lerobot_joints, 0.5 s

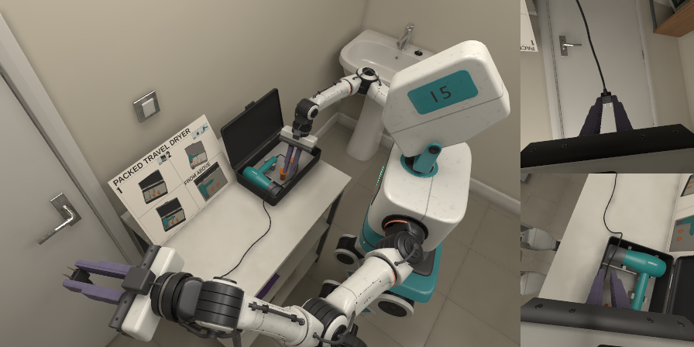R joints 94 36 -90 103 100 -72 160, 457 -52 104, 4 35 -94, 100 -7 1, 14. L joints 113 65 -47 52 68 -70 -13, 575 675 556, 95 18 -24, -18 98 0, 23. Torso joints 313. Base. Camera 220 748 1106, 26 -57 -78, -90 -43 2
{"right_j1.pos": 94.1, "right_j2.pos": 36.4, "right_j3.pos": -89.9, "right_j4.pos": 103.2, "right_j5.pos": 99.9, "right_j6.pos": -72.1, "right_j7.pos": 160.1, "right_grip.pos": 11, "left_j1.pos": 113.3, "left_j2.pos": 65.3, "left_j3.pos": -46.9, "left_j4.pos": 52.2, "left_j5.pos": 68.1, "left_j6.pos": -70.1, "left_j7.pos": -13.2, "left_grip.pos": 18, "t1.pos": 313.5, "forward.pos": 0.0, "left.pos": 0.0, "turn_left.pos": 0.0}

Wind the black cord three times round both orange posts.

{"right_j1.pos": 98.7, "right_j2.pos": 25.1, "right_j3.pos": -90.4, "right_j4.pos": 95.8, "right_j5.pos": 101.5, "right_j6.pos": -84.0, "right_j7.pos": 147.8, "right_grip.pos": 11, "left_j1.pos": 113.3, "left_j2.pos": 65.3, "left_j3.pos": -46.9, "left_j4.pos": 52.2, "left_j5.pos": 68.1, "left_j6.pos": -70.1, "left_j7.pos": -13.2, "left_grip.pos": 0, "t1.pos": 313.5, "forward.pos": 0.0, "left.pos": 0.0, "turn_left.pos": 0.0}
